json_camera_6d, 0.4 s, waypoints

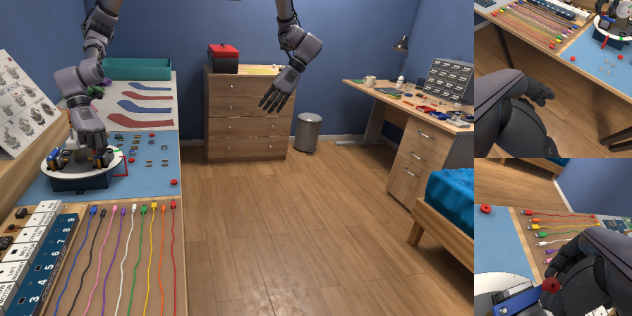R -444 -24 922, -13 89 43, 74 38 -56, 16, tips 15 34 123, 22 65 124, 5 66 125, -11 40 62, -27 38 56. L 120 -229 1099, -40 48 78, 41 -67 62, 96, tips 15 12 123, 26 -105 124, 5 -106 125, -16 -106 122, -40 -102 103. Base. Camera 568, 5 -89 -46
{"right": {"position": [-0.444, -0.024, 0.922], "rotation": [0.662, -0.247, 0.708, 0.739, 0.376, -0.559], "gripper": 0.016, "thumb": [0.015, 0.034, 0.123], "index": [0.022, 0.065, 0.124], "middle": [0.005, 0.066, 0.125], "ring": [-0.011, 0.040, 0.062], "little": [-0.027, 0.038, 0.056]}, "left": {"position": [0.120, -0.229, 1.099], "rotation": [-0.819, -0.570, -0.068, 0.412, -0.667, 0.621], "gripper": 0.096, "thumb": [0.015, 0.012, 0.123], "index": [0.026, -0.105, 0.124], "middle": [0.005, -0.106, 0.125], "ring": [-0.016, -0.106, 0.122], "little": [-0.040, -0.102, 0.103]}, "base": [0.000, 0.000, 0.000]}

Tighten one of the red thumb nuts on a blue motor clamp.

{"right": {"position": [-0.441, -0.025, 0.920], "rotation": [0.988, 0.131, 0.084, 0.022, 0.417, -0.909], "gripper": 0.001, "thumb": [0.017, 0.053, 0.116], "index": [0.021, 0.056, 0.122], "middle": [0.005, 0.051, 0.119], "ring": [-0.011, 0.040, 0.058], "little": [-0.027, 0.038, 0.054]}, "left": {"position": [0.120, -0.229, 1.099], "rotation": [-0.819, -0.569, -0.068, 0.412, -0.666, 0.622], "gripper": 0.096, "thumb": [0.015, 0.012, 0.123], "index": [0.026, -0.105, 0.124], "middle": [0.005, -0.106, 0.125], "ring": [-0.016, -0.106, 0.122], "little": [-0.040, -0.102, 0.103]}, "base": [0.000, 0.000, 0.000]}
